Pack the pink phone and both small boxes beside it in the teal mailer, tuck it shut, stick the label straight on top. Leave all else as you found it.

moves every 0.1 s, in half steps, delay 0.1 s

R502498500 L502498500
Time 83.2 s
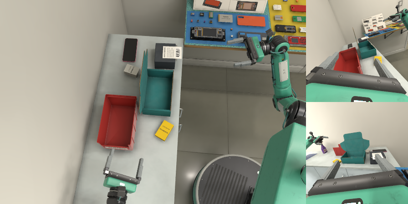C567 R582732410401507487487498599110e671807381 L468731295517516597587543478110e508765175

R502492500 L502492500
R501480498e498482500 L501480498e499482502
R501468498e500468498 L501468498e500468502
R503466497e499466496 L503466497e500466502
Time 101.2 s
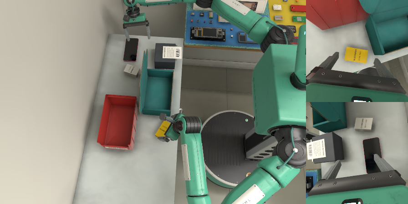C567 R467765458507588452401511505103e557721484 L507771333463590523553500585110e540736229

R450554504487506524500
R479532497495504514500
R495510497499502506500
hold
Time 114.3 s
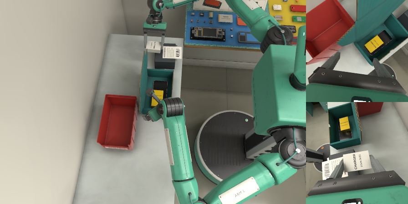C567 R499755434491580441401498512074e589723507 L491749343475591532587507548092e531726240

R528496376 L438456488500576490460
R496506363497500495500 L453476511502566491472
R481510367 L471490515501554494500
R483520393499500494500 L490500511500532498500
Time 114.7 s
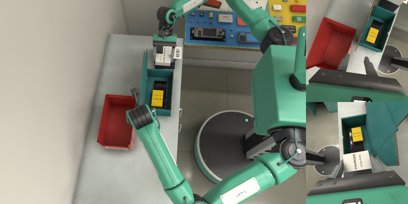C567 R503755413492579440400497509074e581722503 L479742340497592539600501504035e528724246

R490526424499500496500
R497518462
R501504487
hold
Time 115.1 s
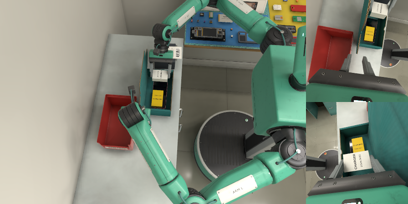C567 R500759396494579439400500510074e569724495 L478742342504592539599500490034e526724249

hold
hold
R502498500
R502498501
hold
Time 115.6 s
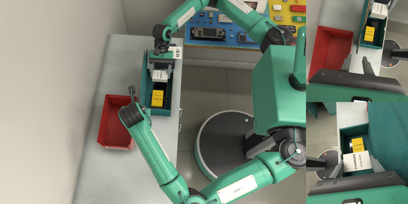C567 R500759396494579439400500510074e569724495 L478742342504592539600500490034e526724249

hold
hold
R513518501
R521540503e510512506
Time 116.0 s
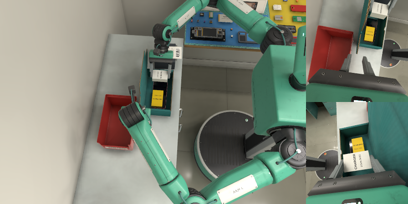C567 R501761396494579439400500510074e570725496 L478742342504592539600500490034e526724249

R517556504e510516506
R509560502500502500500
R504558499
R501546498
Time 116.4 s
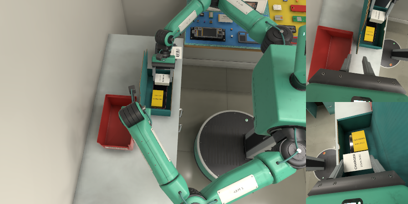C567 R503773397493579439401500510074e572729497 L478742342504592539600500490034e526724249

R504534499
R504526499
R502514500
hold
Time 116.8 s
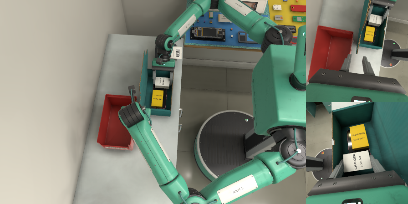C567 R503780397494579439401500510074e572732496 L478742342504592539599500490034e526724249

hold
hold
hold
R502498500500500500513
hold
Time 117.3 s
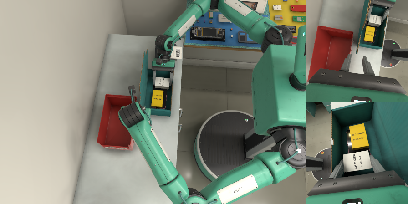C567 R502779397494579439401500511084e572732496 L478742342504592539600500490034e526724249

hold
hold
R502492500
R502460500
R502424500
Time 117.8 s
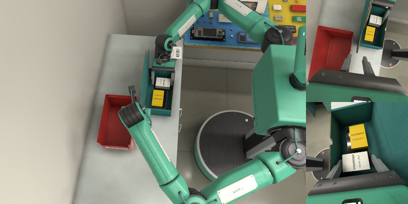C567 R503778397494579439401500510087e572731496 L478742342504592539600500490034e526724249

R507398504500500502500
R518394516503502505500e515452513 Le499502502
R541420542512504514500
R555450565517506519460
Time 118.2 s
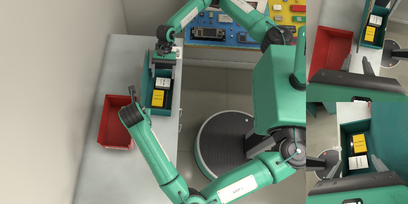C567 R504761398492579440401498511087e574724498 L478742342504592539599500490034e526724249

R526446574519502512460
R483426568520496499460
R449414553520492491481
R435416544518492488500e441450461
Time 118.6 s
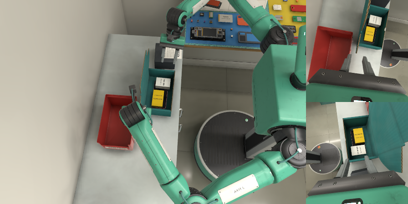C567 R508745415485587452401489511036e580715502 L478742342504592539600500490034e526724249

R424424545515496486500
R423440547516500488500
R435470538518504490500
R454498523519504491500
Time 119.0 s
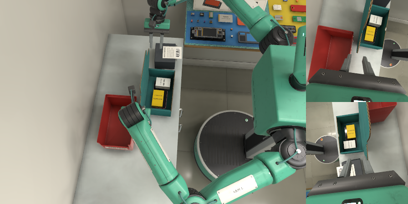C567 R494732423494592461400497508034e571707496 L478742342504592539600500490034e526724249

R476506510514502497500
hold
hold
hold
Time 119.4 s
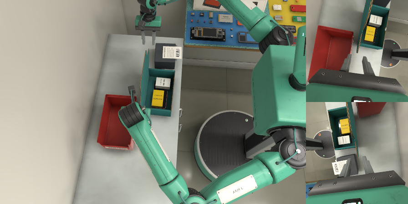C567 R488732426497595470400500510034e566705491 L478742342504592539599500490034e526724249

R498524490500502500500 L503522514500504500500
R493550481 L505546528500508500500
R495560479 L505556530500508500500
R498548484498500500466 L503546522500504500466
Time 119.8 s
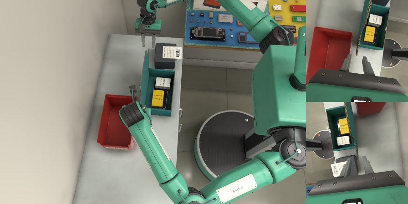C567 R487737425497595470401500511034e565707490 L478747345505592539599500487034e526726251

R504524489 L505524511
R505506495 L505506503
L504498499
R504498499500504500500 L506498499500496502500
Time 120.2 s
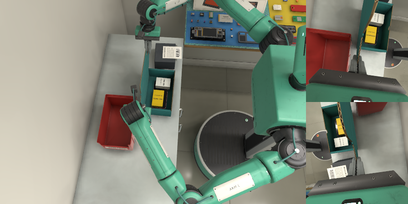C567 R486744423496595469401500511002e565710491 L479753348506592539599500486002e525729252

R514498497500526502500 L514498499501476504500
R525498492501548504500e528490522 L527498500503452505500
R532498488499562504500e532484523 L535500502504438507500
R534500486499568504500e527488518 L538500505506432507500
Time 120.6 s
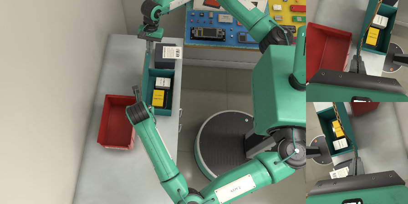C567 R488744422489595470404498528002e568709493 L481753348497592539600502503002e527729249

R531500482499570504500e522492515 L535500510506432507500
R528502481497570505500e512486505 L534502514506430507500
R525502477497570505500e502486500 L533502519508430506500
R525502476497570503500e492484492 L532502521508432506500
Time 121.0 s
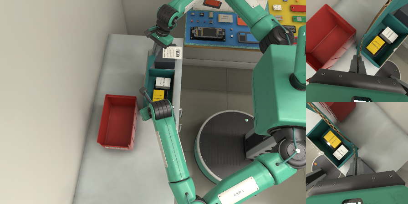C567 R494744419470593478430494571002e575706498 L488754349474590534586506551002e529728245

R520502473495570503500 L526504525510432506500
R518504471495570503500 L523504527510430506500
R514504472493570504500 L522504530512430505500
R512504472491568506500 L520506530512432507500
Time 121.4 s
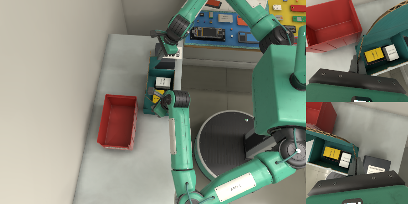C567 R499745414457590495481496598002e571703494 L494755355453587518543504590002e524728256

R516510473494558516500 L519510526514442515500
R524516478496544526500 L522516522514456525500e487506548
R531526484501522537500 L523526511513476538500e494494518
R533532492504504544500e500514500 L523532501509494545500e499480502
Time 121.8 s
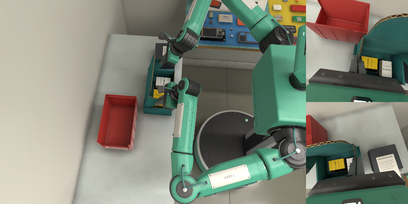C567 R502748409443581509520503598002e567703491 L498757359436577504505499600002e521727266

R532534495508496541500e502530508 L522532497506504544500e501468498
R526528496508494533500e499536506 L518528496504506536500e497462505
R514518497505496519500 L510518498503504522500e498474507
hold
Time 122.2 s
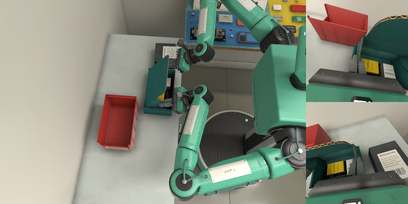C567 R508754409421560511517504598002e567708492 L501763359416553507507497600002e520721267

R501500498501498498500
hold
hold
R500500498501500498514
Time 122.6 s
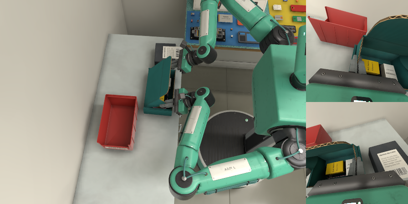C567 R508754409420559511516504599002e567708493 L501763359415552507507497600002e520720267

hold
hold
hold
R503494497
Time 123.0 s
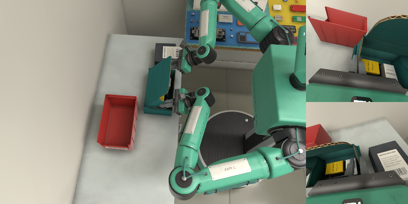C567 R508754409421560511517503599016e567708492 L501763359415552507507497600002e520720267

R519484495
R536470496
R544464496 L502502500500502498500
R539464493500496500500
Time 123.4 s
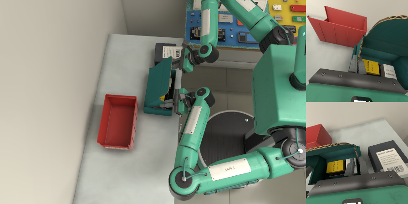C567 R511752408421560511516503599016e568707493 L501763359415552508507497600002e520720267

R508466482503478495500
R479460474506458490540e536476522
R481454482509444486540e560474535
R497446495512436481540e574478542
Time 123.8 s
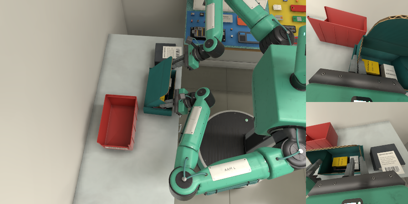C567 R513743404423564498496499600033e576701497 L501763359415552508508497600002e520720267

R509442502511432479527e573484538
R508438498510432481500 L502500500
R486432477505432486500
R460430452502432491500
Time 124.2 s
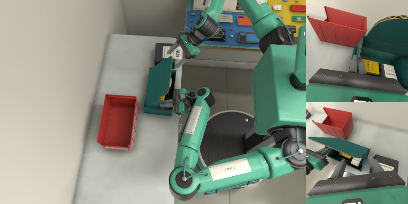C567 R514731404442576471450494586070e586698502 L501763359415553508508497600002e520720267

R437448435501430494500
R426472429501428496500
R425498438505430495500
R434514448507432494500e405520428
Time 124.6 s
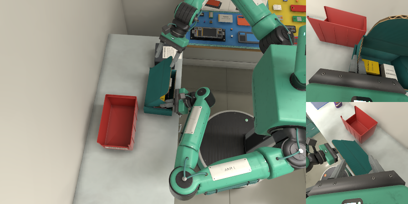C567 R500722391468579448414497550070e569699492 L502763359415553508508497600002e520720267

R464520463507440494500e428520441
R499520478505454495500e459518465
R532530488501474498500
R552542492500492498500
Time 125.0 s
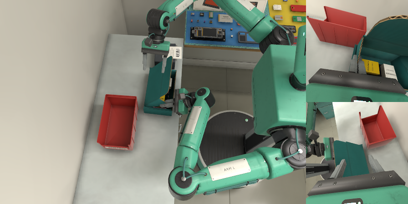C567 R495727385493583444401501513070e559703484 L501763359415553509508497600002e520720267

R550560496501500496500
R534570496501500494500
R508578500501500494500
R488572503501500496500
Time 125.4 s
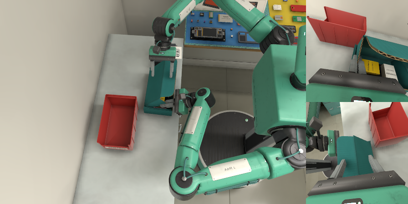C567 R503739384497583444401504512071e561709487 L502763359415552509508497600002e520720267

R484546502
R492520502
R498506500 L501500498
hold
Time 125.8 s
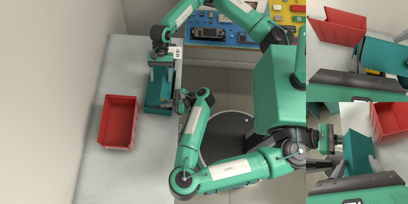C567 R501746384499583444401507511071e560712487 L501763359415552509508497600002e520720267

L501500498501498498512
hold
hold
hold
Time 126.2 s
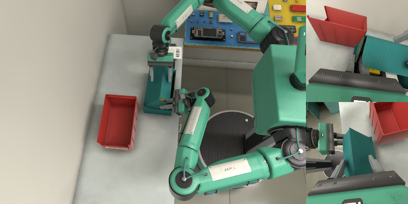C567 R501746384499583444401507511071e560712487 L501764359415553508508497600014e520721267

R502502500500502502487 L504496499
R511508502501504504500 L519488495e500478502
R517512504501506506500e513494511 L539482491e500454508
R515510505 L549476488e501444512
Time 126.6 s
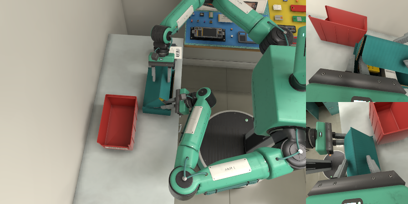C567 R503748384497583444401505513059e562712488 L505762358416553508507497600014e520716268

R509504504503502503497 L547474491498504500500e502440510
R504506501502500501496 L529490499493522496500e510456481
L506496509488540493500e518466448
L498500511483554490500e527472422
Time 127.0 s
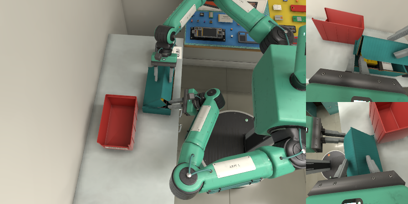C567 R504748385495583444401504513056e563711489 L511759358419556518522501598014e522706265

L500498508481562488522e534474412
L503492497478564487500e543466405
R500502500 L510486483476564487500e553454403
L514476466474564486500
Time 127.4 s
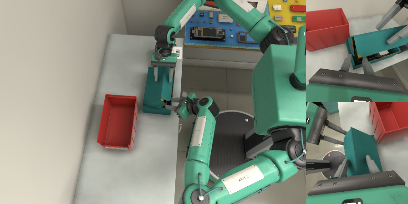C567 R504748385496583444401504513056e563711489 L511758358439567541563511577036e531698246

R500502500500502500503 L512466456473562484500
L486456458480556484500e565442437
L455448466487550489500e549458457
L424446481497538495500e520492479
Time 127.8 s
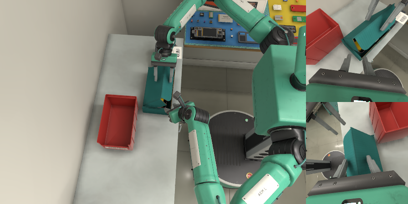C567 R504748385495583444401504514059e563711489 L508750349465579550589512543036e544687232

L401450499505526497500e492516500
L395468525507522496500
L399486551505524497500
L418510577499530496500
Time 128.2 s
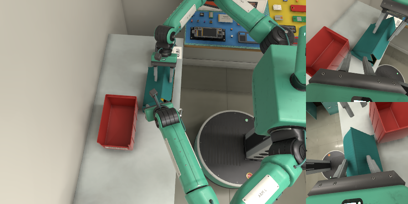C567 R504748385496583444401504514059e563711489 L487743354478578559596507526036e538692237

L442530594493536498500
L464546605487540497500
L479554608485540497500
L484560607485540497500
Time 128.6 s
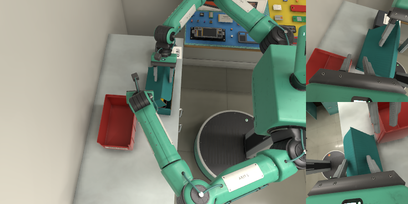C567 R504748385496583444401504514059e563711489 L476751374497582556600505499036e524701262

L488562604485540497500e460544651
L491556582485540495500
L496546552487536497500
L501528522493522498500
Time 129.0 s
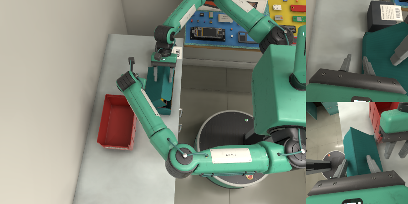C567 R504748385496583444401504514059e563711489 L474762391513587547596500473036e518707284

R500500498502500501497 L503510505498508500500
hold
hold
R502500500500500500500
